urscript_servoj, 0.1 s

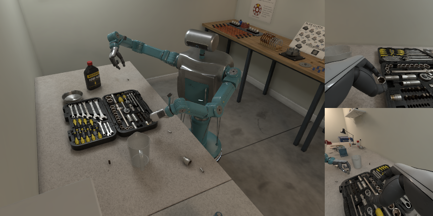R joints 143 76 -100 81 125 -77 18, 518 -392 1142, -5 62 -79, 100 8 0, 21, tips 15 22 124, 15 72 125, 6 44 74. L joints 76 3 -28 65 57 -70 31, 678 -28 962, -18 -68 -72, -97 26 -1, 9, tips 15 -29 124, 15 -62 125, 7 -44 63. Torso joints 191. Base. Camera 1525 664 1807, -67 -47 -57, -58 81 1
servoj([2.4943, 1.3337, -1.7451, 1.4173, 2.1835, -1.3484, 0.3225]) # right
rq_move(200) # right
set_thumb([0.015, 0.022, 0.124]) # right
set_index([0.015, 0.072, 0.125]) # right
set_middle([0.006, 0.044, 0.074]) # right
servoj([1.3325, 0.0601, -0.4957, 1.1263, 0.9922, -1.2280, 0.5366]) # left
rq_move(232) # left
set_thumb([0.015, -0.029, 0.124]) # left
set_index([0.015, -0.062, 0.125]) # left
set_middle([0.007, -0.044, 0.063]) # left
set_torso([0.191])
set_base([0.000, 0.000, 0.0000])

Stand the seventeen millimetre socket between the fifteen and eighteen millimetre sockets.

servoj([2.4912, 1.3314, -1.7462, 1.4112, 2.1856, -1.3473, 0.3178]) # right
rq_move(201) # right
set_index([0.015, 0.071, 0.125]) # right
servoj([1.3362, 0.0568, -0.4965, 1.1164, 0.9927, -1.2261, 0.5325]) # left
rq_move(255) # left
set_thumb([0.016, -0.045, 0.119]) # left
set_index([0.018, -0.048, 0.120]) # left
set_middle([0.007, -0.044, 0.064]) # left
set_base([0.027, 0.001, -0.0642])
